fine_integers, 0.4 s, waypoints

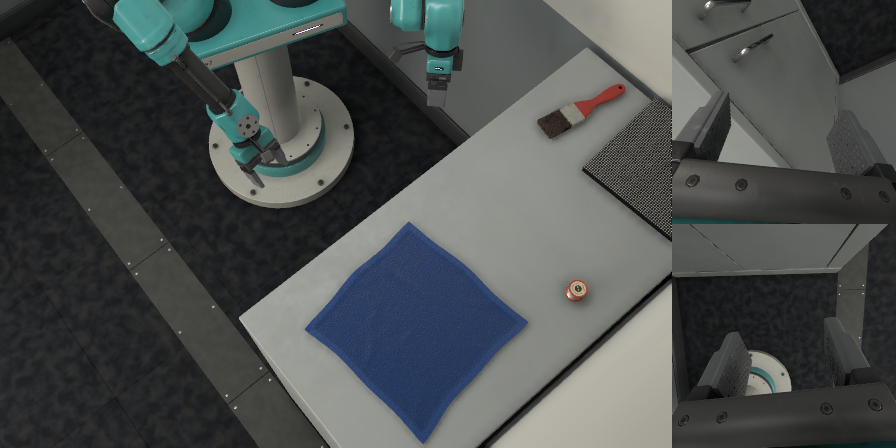R 556 -112 857, 47 21 -86, 45 -89 3, 69. L 566 305 979, 27 -11 -96, -84 46 -29, 91. Camera 1367 -160 2350, -38 9 -92, 35 93 -6
55648,-11180,85681,-28542,-6952,-7936,6897,56601,30488,97945,-15032,25352,-3497,9100

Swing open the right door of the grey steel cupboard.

58279,-3678,84292,-26531,-8199,-7844,6297,58639,34660,99324,-6942,28334,-72,9100
